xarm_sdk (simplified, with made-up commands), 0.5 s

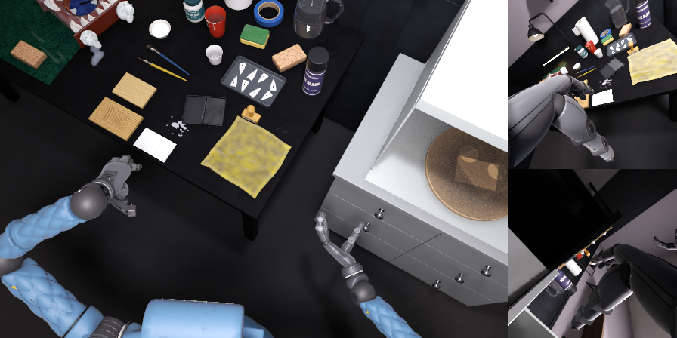R 570 -346 227, 98 -13 15, 16 97 -17, 96, tips 17 -13 122, 29 106 123, 6 107 125, -18 107 121. L 540 255 452, 0 0 -100, -100 0 0, 96, tips 17 13 122, 29 -106 123, 6 -107 125, -18 -107 121. Camera 219 -129 1598, 34 5 -94, 13 -99 -1
right.set_servo_cartesian([570.1, -345.7, 226.5, -47.6, 76.9, -56.0])
right.set_gripper_position(850)
right.move_thumb(16.9, -12.7, 121.9)
right.move_index(29.1, 106.0, 123.5)
right.move_middle(5.6, 107.0, 124.6)
right.move_ring(-18.0, 106.8, 121.1)
left.set_servo_cartesian([539.7, 255.5, 451.6, 179.9, 0.0, -90.0])
left.set_gripper_position(850)
left.move_thumb(16.9, 12.7, 122.0)
left.move_index(29.1, -106.0, 123.5)
left.move_middle(5.6, -106.9, 124.6)
left.move_ring(-18.0, -107.0, 121.0)

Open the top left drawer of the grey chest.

right.set_servo_cartesian([527.1, -394.9, 199.5, 105.3, 68.7, 85.0])
right.move_thumb(16.8, -12.7, 121.9)
left.set_servo_cartesian([539.6, 255.4, 451.7, 179.9, 0.0, -90.0])
